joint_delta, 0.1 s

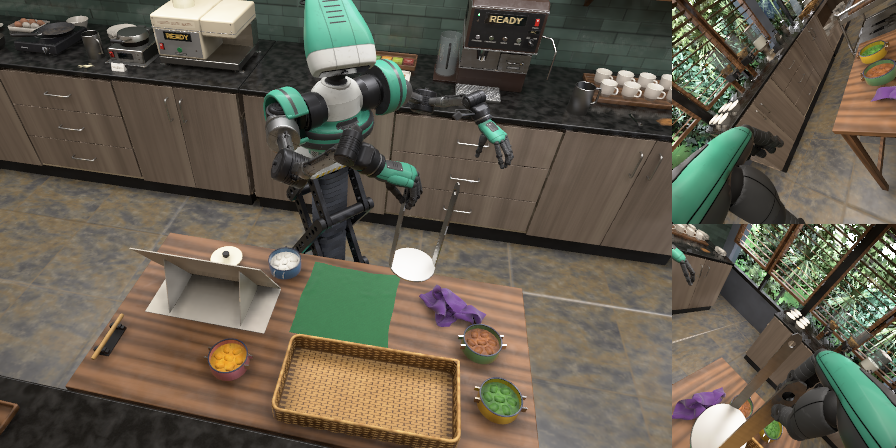R joints 88 27 -28 54 81 -96 -35, 600 -199 1364, 11 21 -97, 50 83 23, 0, tips 16 39 124, 22 51 125, 4 52 125, -13 47 121, -28 49 109. L joints -22 54 40 130 58 -73 14, 403 405 1135, 18 1 -98, -98 0 -18, 96, tips 15 12 123, 21 -106 124, 4 -106 125, -13 -107 122, -28 -104 102. Torso joints 386. Base. Camera 1246 -861 2103, -60 43 -67, 57 82 1

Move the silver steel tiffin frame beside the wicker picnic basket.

R498502503506502501503500t504533482i497477488m502481487r500501500l500500500 L498497503502500499499500t500500500i500500500m500500500r500500500l500500500 B519510497
